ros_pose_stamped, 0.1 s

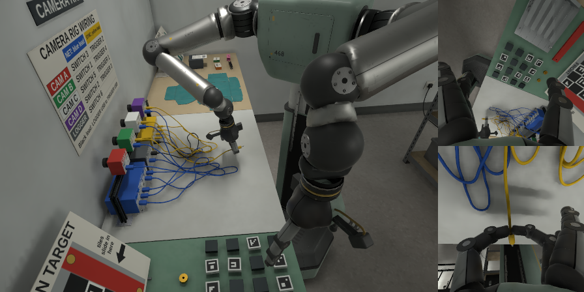R 213 -196 64, -20 4 -98, -56 -83 8, 1, tips 0 -11 129, 23 88 140, 0 8 131, -23 88 139. L 622 279 336, 1 0 -100, 90 -43 1, 126, tips 0 76 145, 23 -101 131, 0 -74 146, -23 -103 129. Base. Camera 923 345 791, -59 -52 -62, -63 78 -5
right_pose: {position: {x: 0.2128, y: -0.1958, z: 0.0635}, orientation: {x: 0.950, y: -0.295, z: -0.103, w: 0.013}}
right_gripper: {position: 0.0008}
right_thumb: {thumb_x: 0.0000, thumb_y: -0.0107, thumb_z: 0.1287}
right_index: {index_x: 0.0230, index_y: 0.0882, index_z: 0.1400}
right_middle: {middle_x: 0.0000, middle_y: 0.0078, middle_z: 0.1308}
right_ring: {ring_x: -0.0230, ring_y: 0.0882, ring_z: 0.1394}
left_pose: {position: {x: 0.6225, y: 0.2787, z: 0.3364}, orientation: {x: 0.844, y: 0.536, z: 0.003, w: 0.003}}
left_gripper: {position: 0.1261}
left_thumb: {thumb_x: 0.0000, thumb_y: 0.0756, thumb_z: 0.1446}
left_index: {index_x: 0.0230, index_y: -0.1010, index_z: 0.1306}
left_middle: {middle_x: 0.0000, middle_y: -0.0742, middle_z: 0.1464}
left_ring: {ring_x: -0.0230, ring_y: -0.1025, ring_z: 0.1292}
base: {forward: 0.0000, left: 0.0000, turn_left: 0.000}

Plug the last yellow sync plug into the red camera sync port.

right_pose: {position: {x: 0.2180, y: -0.1917, z: 0.0738}, orientation: {x: 0.927, y: -0.366, z: -0.076, w: 0.009}}
right_gripper: {position: 0.0000}
right_thumb: {thumb_x: 0.0000, thumb_y: -0.0081, thumb_z: 0.1270}
right_index: {index_x: 0.0230, index_y: 0.0882, index_z: 0.1401}
right_middle: {middle_x: 0.0000, middle_y: 0.0029, middle_z: 0.1278}
right_ring: {ring_x: -0.0230, ring_y: 0.0883, ring_z: 0.1393}
left_pose: {position: {x: 0.6225, y: 0.2785, z: 0.3364}, orientation: {x: 0.844, y: 0.536, z: 0.003, w: 0.003}}
left_gripper: {position: 0.1260}
left_thumb: {thumb_x: 0.0000, thumb_y: 0.0759, thumb_z: 0.1446}
left_index: {index_x: 0.0230, index_y: -0.1033, index_z: 0.1292}
left_middle: {middle_x: 0.0000, middle_y: -0.0741, middle_z: 0.1461}
left_ring: {ring_x: -0.0230, ring_y: -0.1029, ring_z: 0.1295}
base: {forward: 0.0000, left: 0.0001, turn_left: 0.000}
